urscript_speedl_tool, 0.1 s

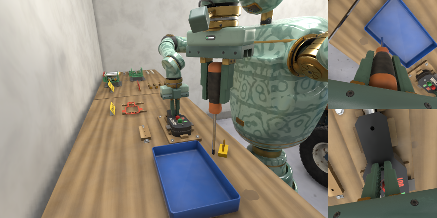R 34 307 757, 1 100 0, 98 -1 22, 8. L 97 111 358, 1 100 0, -69 0 73, 29. Base. Camera 375, -2 35 93, 100 5 0

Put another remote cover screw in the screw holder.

speedl(in_tool([0.000, 0.005, -0.018, 0.00, 0.00, 0.00]), a=5) # right
rq_move(243) # right
speedl(in_tool([0.000, 0.000, 0.000, 0.00, 0.00, 0.00]), a=5) # left
rq_move(255) # left
set_base([0.000, 0.000, 0.00])
